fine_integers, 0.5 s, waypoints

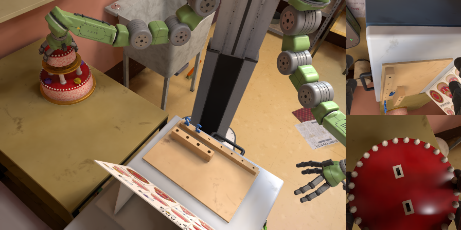R 327 -753 216, -31 -40 -86, -79 61 1, 125, tips 19 -71 147, 18 70 147, -18 68 147, -18 -68 147. L 577 343 115, 10 -58 -81, 95 -19 25, 126, tips 19 74 146, 18 -74 146, -18 -74 146, -18 74 146. Base. Camera 1152 -86 990, -63 -9 -77, -26 96 10
32705,-75278,21551,11671,-23729,3098,12529,1882,-7109,14738,1842,7019,14728,-1842,6832,14722,-1842,-6817,14714,57713,34349,11487,20407,15522,-3838,12610,1864,7439,14630,1842,-7373,14641,-1842,-7413,14634,-1842,7425,14631,0,0,0

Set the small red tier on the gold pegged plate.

32810,-75164,20793,11658,-23784,3218,11031,1871,-5923,15074,1842,5419,15128,-1842,4632,15122,-1842,-4741,15087,57700,34369,11488,20389,15511,-3853,12610,1863,7477,14639,1842,-7365,14647,-1842,-7357,14616,-1842,7367,14614,-1,-2,-3
